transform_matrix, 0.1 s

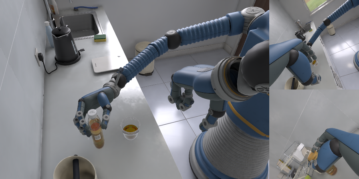R 987 56 1022, 8 100 -5, 100 -7 6, 41, tips 28 39 198, 37 107 200, 7 105 200, -22 103 194. L 689 255 1228, 0 0 -100, -16 99 0, 72, tips 27 -26 198, 42 -124 199, 11 -124 199, -18 -64 106. Camera 972 591 1702, -20 -70 -69, -96 28 0
right matrix: -0.061 0.995 0.076 0.987 0.055 -0.073 0.996 0.056 0.997 0.065 -0.050 1.022; gripper: 0.041; thumb: 0.028 0.039 0.198; index: 0.037 0.107 0.200; middle: 0.007 0.105 0.200; ring: -0.022 0.103 0.194
left matrix: -0.988 -0.155 0.002 0.689 -0.155 0.988 0.001 0.255 -0.002 0.001 -1.000 1.228; gripper: 0.072; thumb: 0.027 -0.026 0.198; index: 0.042 -0.124 0.199; middle: 0.011 -0.124 0.199; ring: -0.018 -0.064 0.106

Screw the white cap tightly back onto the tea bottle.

right matrix: -0.060 0.994 0.089 0.988 0.056 -0.086 0.995 0.055 0.997 0.064 -0.050 0.993; gripper: 0.026; thumb: 0.031 0.089 0.181; index: 0.036 0.079 0.191; middle: 0.007 0.089 0.194; ring: -0.021 0.098 0.192
left matrix: -0.988 -0.156 0.001 0.689 -0.156 0.988 0.000 0.256 -0.001 0.000 -1.000 1.228; index: 0.042 -0.125 0.200; ring: -0.018 -0.065 0.106
